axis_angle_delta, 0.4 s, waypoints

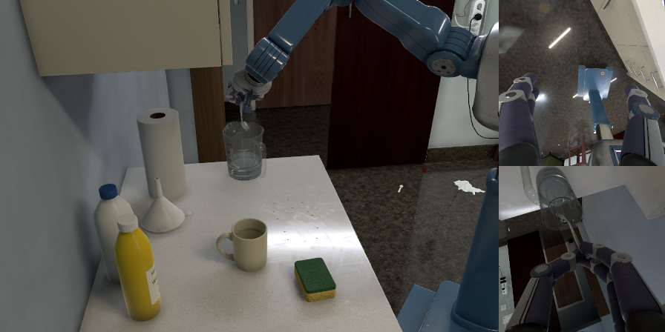R 420 -647 284, -44 -64 -63, 63 -72 29, 0, tips 0 -5 144, 12 5 146, -12 2 145. L 547 225 384, 0 0 -100, 0 -100 0, 126, tips 0 75 145, 12 -74 147, -12 -74 147. Camera 1310 17 707, -70 -51 -49, -57 82 -3

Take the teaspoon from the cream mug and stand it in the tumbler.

right position: -2.9 -3.8 0.1; rotation: -0.54 0.06 -0.84 10.0; thumb: 0.0 0.7 -0.4; index: 0.0 -0.8 -0.4; middle: 0.0 -0.5 -0.2
left position: 0.0 0.0 0.0; rotation: 0.34 -0.94 0.01 0.1
